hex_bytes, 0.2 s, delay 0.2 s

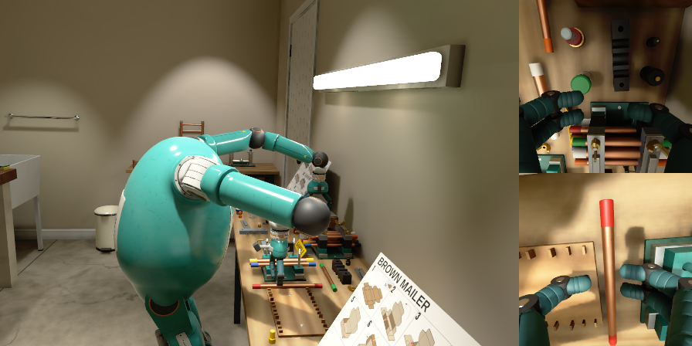R 79 579 1186, 0 100 -1, -8 1 100, 30, tips 0 -24 130, 12 23 131, -12 24 130. L 263 481 1660, -1 100 4, 100 1 6, 46, tips 0 32 130, 12 -31 131, -12 -31 131. Base. Camera 607, 1 19 98, 100 -3 0

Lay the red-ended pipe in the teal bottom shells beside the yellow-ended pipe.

800800800800800800C3980080080080080080080080080088085798180E7F47D5A0F800800800800800800800800800800800800
